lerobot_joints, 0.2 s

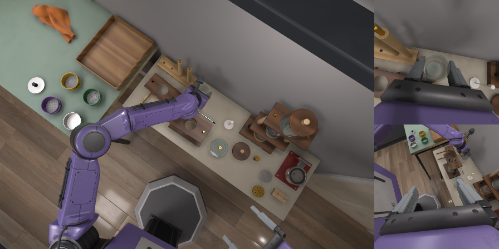R joints 144 84 75 140 113 74 -30, 328 -123 1214, 23 70 -67, 94 -33 -2, 94. L joints 101 24 49 75 61 37 55, 710 149 889, 62 -9 -78, -14 -99 0, 55. Torso joints 766. Base. Camera 428 89 1794, 13 6 -99, 45 -89 0
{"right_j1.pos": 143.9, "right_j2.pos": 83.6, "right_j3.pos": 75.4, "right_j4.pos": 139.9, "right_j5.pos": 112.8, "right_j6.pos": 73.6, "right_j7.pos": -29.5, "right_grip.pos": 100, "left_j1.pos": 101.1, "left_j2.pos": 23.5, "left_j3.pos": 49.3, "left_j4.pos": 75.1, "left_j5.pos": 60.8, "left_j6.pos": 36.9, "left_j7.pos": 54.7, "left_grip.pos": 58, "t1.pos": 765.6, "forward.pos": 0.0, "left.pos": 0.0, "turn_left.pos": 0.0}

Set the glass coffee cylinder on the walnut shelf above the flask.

{"right_j1.pos": 143.9, "right_j2.pos": 83.7, "right_j3.pos": 75.4, "right_j4.pos": 140.0, "right_j5.pos": 112.6, "right_j6.pos": 73.5, "right_j7.pos": -29.5, "right_grip.pos": 100, "left_j1.pos": 110.7, "left_j2.pos": 28.4, "left_j3.pos": 48.4, "left_j4.pos": 88.1, "left_j5.pos": 59.9, "left_j6.pos": 41.5, "left_j7.pos": 55.6, "left_grip.pos": 47, "t1.pos": 766.5, "forward.pos": -0.1, "left.pos": 0.0, "turn_left.pos": 0.0}
